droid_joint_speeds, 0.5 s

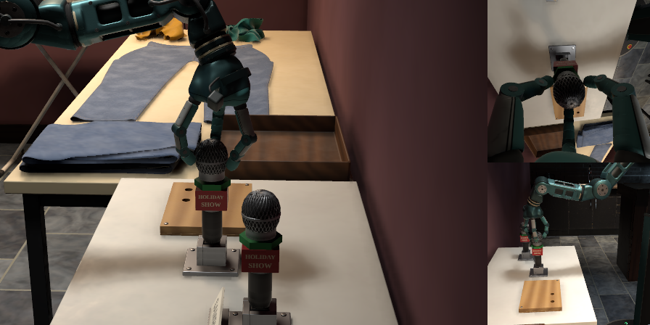R joints 16 33 69 -20 -77 -141, 565 -161 192, -8 11 -99, -57 81 13, 57, tips 0 -37 153, 31 18 152, -32 19 153. Torso joints 842. Base. Camera 157 -1304 605, 35 87 -33, 93 -37 1

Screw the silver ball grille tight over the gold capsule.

[0.06, -0.03, 0.06, 0.43, 0.15, -0.84, 0.61, 0.000, 0.000, 0.000, 0.002, 0.000, 0.000, 0.000, 0.000, 0.000, 0.000, 0.000, 0.000, 0.000]
